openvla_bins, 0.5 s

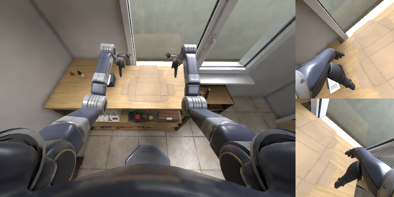R 206 -212 768, 0 64 77, 1 -77 64, 96, tips 15 -12 123, 21 106 124, 4 106 125, -13 107 122, -28 104 102. L -200 -216 769, 0 64 77, -1 77 -64, 96, tips 15 12 123, 21 -106 124, 4 -106 125, -13 -107 122, -28 -104 102. Base. Head 0 58. Camera 1526, 0 -53 -85

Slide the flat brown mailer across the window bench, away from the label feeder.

128 136 140 128 128 128 255 128 128 128 128 128 128 128 128 128 128 128 128 128 128 128 127 135 140 128 128 128 255 128 128 128 128 128 128 128 128 128 128 128 128 128 128 128 128 128 128 128 128
